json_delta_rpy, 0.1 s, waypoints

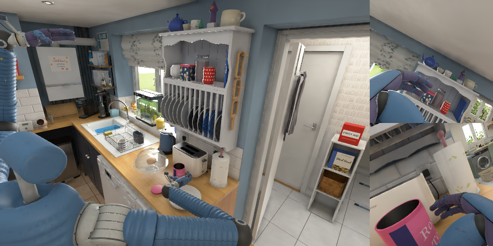R 673 -462 86, 93 18 -33, 22 -97 9, 116, tips 16 -28 138, 23 111 143, 6 111 142, -10 112 138. L 458 79 993, -14 -98 -11, -94 17 -31, 116, tips 15 27 139, 23 -111 142, 6 -111 142, -11 -111 137. Camera -446 -518 935, 93 2 -36, 3 -100 2

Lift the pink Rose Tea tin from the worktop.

{"right": {"position": {"x": 25.1, "y": 6.1, "z": -10.0}, "rotation": {"roll": -0.5, "pitch": 0.7, "yaw": 0.6}, "thumb": {"thumb_x": 0.0, "thumb_y": -0.2, "thumb_z": 0.5}, "index": {"index_x": 0.5, "index_y": -0.1, "index_z": -0.4}, "middle": {"middle_x": -0.1, "middle_y": -0.4, "middle_z": -0.9}, "ring": {"ring_x": 0.0, "ring_y": -0.6, "ring_z": -0.1}}, "left": {"position": {"x": -0.5, "y": 0.5, "z": 0.7}, "rotation": {"roll": -0.1, "pitch": -0.1, "yaw": 0.0}}}
